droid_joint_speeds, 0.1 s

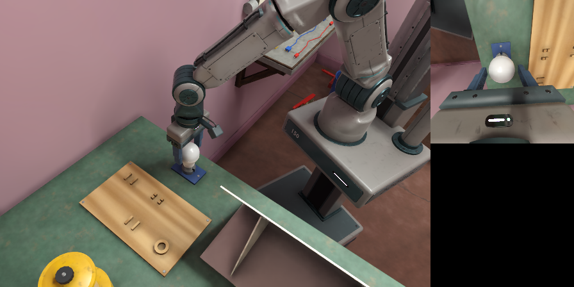R joints -5 33 -24 107 18 44 -141, 532 -121 93, -1 0 -100, 93 37 -1, 69. Torso joints 494. Camera 791 342 738, -39 -53 -75, -85 52 9

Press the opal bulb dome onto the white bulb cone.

[-0.03, -0.10, -0.04, -0.02, -0.06, 0.11, 0.05, 0.37, 0.001]
